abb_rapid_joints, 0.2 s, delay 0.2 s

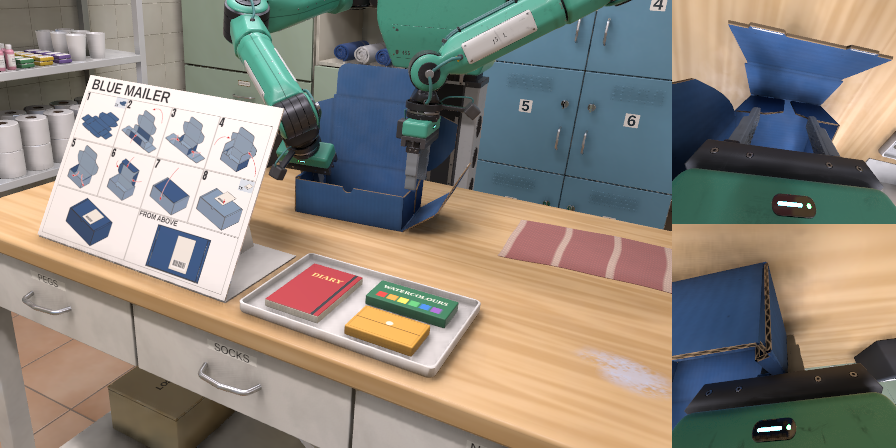R joints 78 19 -106 66 -69 92 43, 566 -115 28, -55 -2 -83, 4 -100 0, 10. L joints 100 24 -124 98 94 -59 -18, 572 105 85, 3 0 -100, 100 3 3, 69. Torso joints 664. Base. Camera 1708 420 468, -85 -36 -39, -41 91 4
T_ROB_R: MoveAbsJ [78.3,18.6,-105.7,66.4,-68.8,91.9,43.5], vmax, fine, tool0;
T_ROB_R: g_MoveTo 9.5;
T_ROB_L: MoveAbsJ [100.1,24.2,-124.0,98.2,94.2,-58.6,-17.6], vmax, fine, tool0;
T_ROB_L: g_MoveTo 68.9;
Set_torso [664.1];
Set_base [0.0,0.0,0.0];

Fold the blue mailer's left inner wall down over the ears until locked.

T_ROB_R: MoveAbsJ [76.2,16.9,-106.3,62.5,-68.5,92.6,40.6], vmax, fine, tool0;
T_ROB_R: g_MoveTo 0.0;
T_ROB_L: MoveAbsJ [99.4,23.8,-124.7,97.8,93.0,-57.9,-17.2], vmax, fine, tool0;
T_ROB_L: g_MoveTo 70.5;
Set_torso [661.1];
